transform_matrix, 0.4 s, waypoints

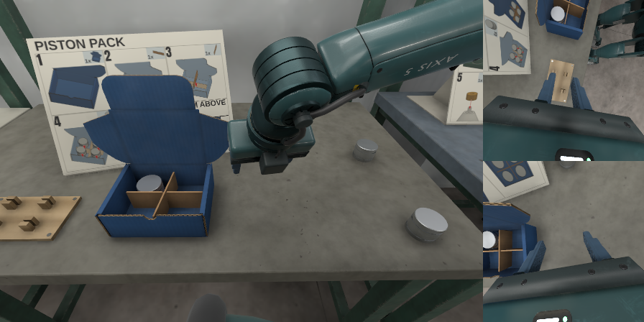R 408 -80 930, 48 1 -88, 2 -100 1, 72. L 430 363 1033, -6 -43 -90, -99 12 1, 30. Base. Head -7 40. Camera 113 -11 1192, 76 -10 -65, -13 -99 0
right matrix: 0.879 0.025 0.475 0.408 0.025 -1.000 0.005 -0.080 0.475 0.008 -0.880 0.930; gripper: 0.072
left matrix: -0.103 -0.993 -0.055 0.430 -0.897 0.117 -0.426 0.363 0.429 0.005 -0.903 1.033; gripper: 0.030
base: 0.000 0.000 0.000
head: -0.127 0.703

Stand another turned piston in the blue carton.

right matrix: 0.915 0.122 0.384 0.556 0.114 -0.992 0.044 -0.116 0.387 0.004 -0.922 0.920
left matrix: -0.103 -0.993 -0.055 0.430 -0.898 0.117 -0.425 0.363 0.428 0.006 -0.904 1.032
head: -0.125 0.703
